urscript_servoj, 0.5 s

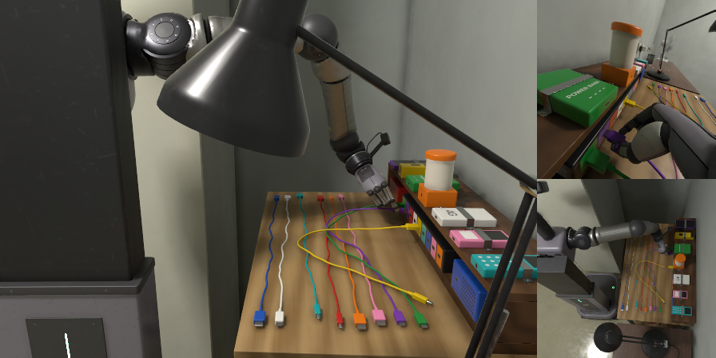R joints 145 80 -26 82 78 73 22, 151 -631 48, -7 -58 -81, -99 10 2, 5, tips 12 27 105, 13 51 106, 5 38 53, -8 36 47. Torso joints 831. Base. Camera -808 -349 392, 96 1 -28, 0 -100 -1
servoj([2.5285, 1.3889, -0.4475, 1.4298, 1.3632, 1.2754, 0.3783])
rq_move(240)
set_thumb([0.012, 0.027, 0.105])
set_index([0.013, 0.051, 0.106])
set_middle([0.005, 0.038, 0.053])
set_ring([-0.008, 0.036, 0.047])
set_torso([0.831])
set_base([0.000, 0.000, 0.0000])

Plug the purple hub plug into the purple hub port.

servoj([2.5315, 1.3730, -0.4619, 1.4660, 1.3673, 1.2721, 0.4106])
rq_move(255)
set_thumb([0.015, 0.036, 0.103])
set_index([0.014, 0.043, 0.104])
set_middle([0.005, 0.038, 0.052])
set_ring([-0.008, 0.035, 0.048])
